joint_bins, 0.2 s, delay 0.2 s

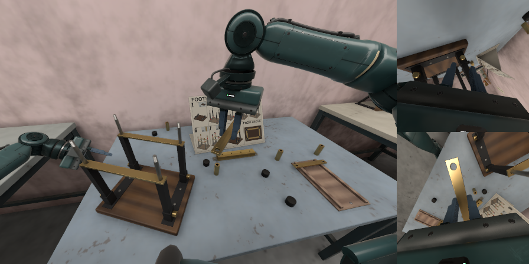R joints 116 40 -88 107 115 -102 -70, 390 -144 303, 0 -1 -100, 64 77 -1, 21. L joints 63 50 -61 59 126 -80 50, 562 282 106, 8 -81 -58, 75 -33 57, 31. Torso joints 275. Base. Head -10 34. Camera 117 -15 501, 82 -14 -56, -17 -98 0

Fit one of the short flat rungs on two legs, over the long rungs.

130 96 131 101 130 128 115 1 128 128 128 128 128 128 128 72 128 128 128 128 128 128
